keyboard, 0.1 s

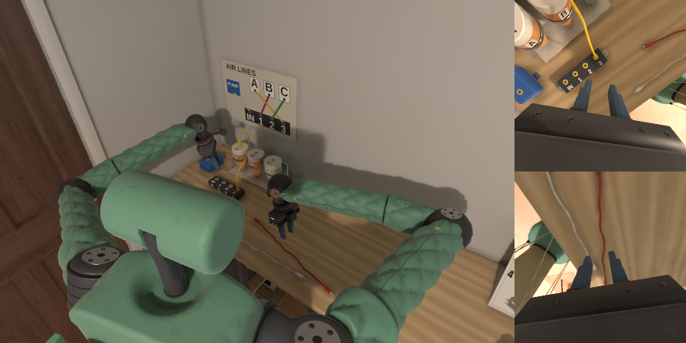R 47 971 877, 8 99 -9, 71 0 70, 30. L -226 895 1216, 29 96 1, -1 1 -100, 31. Base. Camera 1094, -4 61 79, 100 6 0

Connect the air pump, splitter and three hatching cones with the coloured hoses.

R> d3 f2 s11 k2 q1 l2 L> a1 f8 s16 e4 j4
